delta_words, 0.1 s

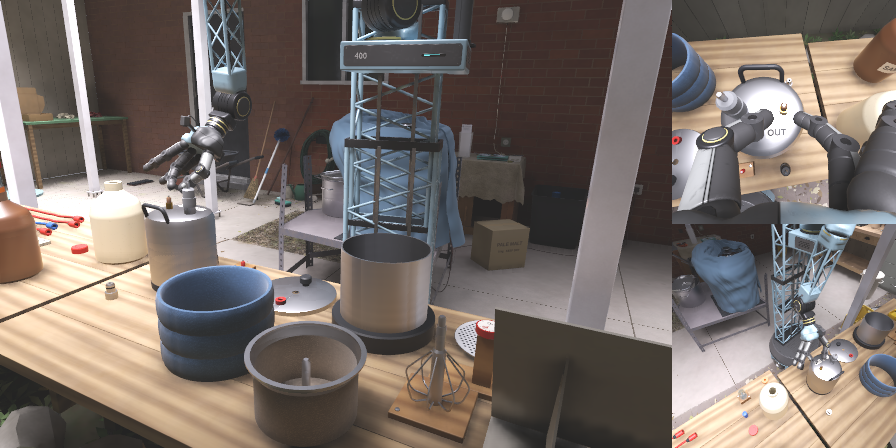R -411 245 1164, -43 72 -54, -79 0 61, 26, tips 0 -27 176, 30 124 157, 0 23 178, -30 124 158. Camera 507, 0 29 96, 100 -1 0

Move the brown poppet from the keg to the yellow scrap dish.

R left 8 down 13 near 9 close 4t500501500i500500499m500498500r500501499
